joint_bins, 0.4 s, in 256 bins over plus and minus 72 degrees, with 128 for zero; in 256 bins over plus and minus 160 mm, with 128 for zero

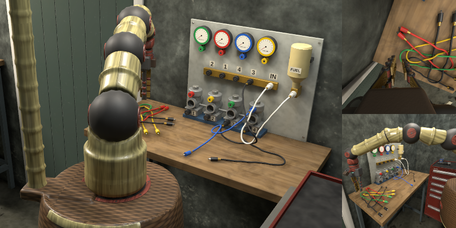R joints -8 61 9 41 0 69 93, 849 119 61, 0 0 -100, -99 -10 1, 18. Torso joints 241. Base. Camera -915 -298 746, 91 15 -39, 18 -98 3

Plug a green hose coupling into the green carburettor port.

129 129 130 129 128 124 127 35 128 128 128 128
